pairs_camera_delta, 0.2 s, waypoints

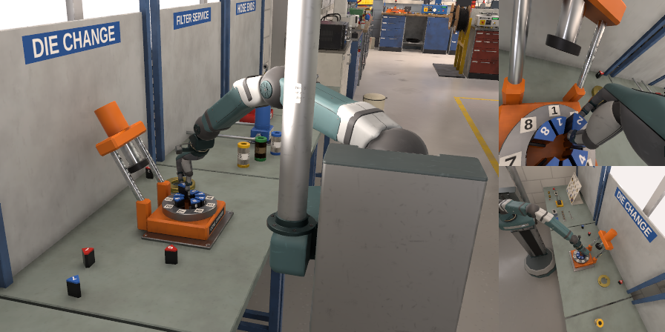R -206 59 1594, -7 96 26, -51 -26 82, 15, tips 15 24 124, 15 64 125, 7 45 63. Base. Camera 754, 3 -94 -35

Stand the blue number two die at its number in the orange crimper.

position x=+0 y=+8 z=+3 rotation rx=+0.1 ry=+0.1 rz=+0.0 grip=-14 thumb thumb_x=+1 thumb_y=+19 thumb_z=-5 index index_x=+2 index_y=-18 index_z=-6 middle middle_x=+0 middle_y=+0 middle_z=+0 | base forward=+0 left=+0 turn_left=+0.0
